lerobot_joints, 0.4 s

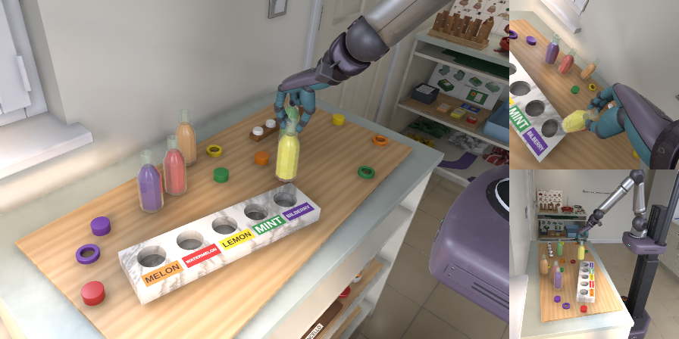R joints -16 20 -19 122 -99 -11 95, 508 28 1056, 0 0 -100, 99 15 0, 15, tips 15 31 124, 24 62 126, 6 59 125, -10 42 56, -22 42 51. Torso joints 791. Base. Camera 86 649 1491, 51 -62 -60, -73 -68 7
{"j1.pos": -16.5, "j2.pos": 20.4, "j3.pos": -19.4, "j4.pos": 121.7, "j5.pos": -99.1, "j6.pos": -11.4, "j7.pos": 95.1, "grip.pos": 16, "thumb_x.pos": 15.0, "thumb_y.pos": 30.7, "thumb_z.pos": 124.1, "index_x.pos": 23.7, "index_y.pos": 62.4, "index_z.pos": 126.3, "middle_x.pos": 6.5, "middle_y.pos": 59.5, "middle_z.pos": 124.9, "ring_x.pos": -9.9, "ring_y.pos": 42.3, "ring_z.pos": 55.9, "little_x.pos": -22.0, "little_y.pos": 42.1, "little_z.pos": 50.6, "t1.pos": 791.0, "forward.pos": 0.0, "left.pos": 0.0, "turn_left.pos": 0.0}

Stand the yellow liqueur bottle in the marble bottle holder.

{"j1.pos": -35.5, "j2.pos": 22.3, "j3.pos": -23.2, "j4.pos": 117.2, "j5.pos": -113.8, "j6.pos": -11.5, "j7.pos": 114.3, "grip.pos": 0, "thumb_x.pos": 18.3, "thumb_y.pos": 51.8, "thumb_z.pos": 117.0, "index_x.pos": 21.2, "index_y.pos": 47.4, "index_z.pos": 121.2, "middle_x.pos": 6.1, "middle_y.pos": 52.0, "middle_z.pos": 121.7, "ring_x.pos": -10.0, "ring_y.pos": 42.5, "ring_z.pos": 55.8, "little_x.pos": -21.6, "little_y.pos": 42.1, "little_z.pos": 50.5, "t1.pos": 791.1, "forward.pos": -0.1, "left.pos": -0.1, "turn_left.pos": 0.0}
